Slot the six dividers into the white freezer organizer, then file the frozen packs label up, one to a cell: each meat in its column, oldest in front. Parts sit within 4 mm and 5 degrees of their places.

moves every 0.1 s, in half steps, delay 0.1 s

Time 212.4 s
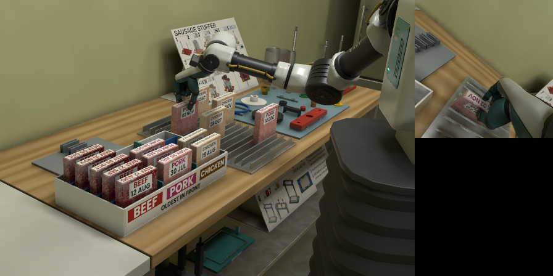C523 R491637622500600500418500557007t515531624i515562626m507544569r491540561l479539555e582598571

Rm500500497l500500498
Rm500500497r499500497l500501498
hold
Rm500500497r500501498l500501498
R502488498
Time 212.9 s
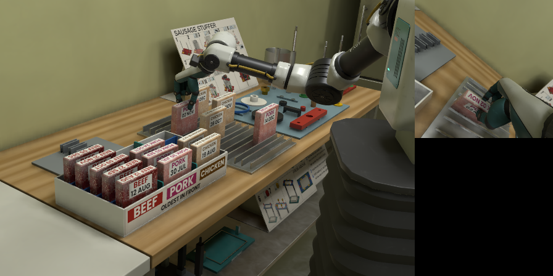C523 R491637622500600500418500557008t515531624i515562626m507544565r490540558l478541553e582598571

R502474498
R500446498m500501499r499501499l500501499
R500416498
R502394498
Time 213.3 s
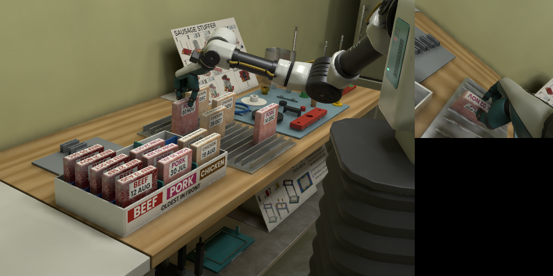C523 R490630622500600500418500557008t515530624i515562626m507545563r490541557l478541551e582595574

R504386497r500502499
R501390492
R495404483
R488428461
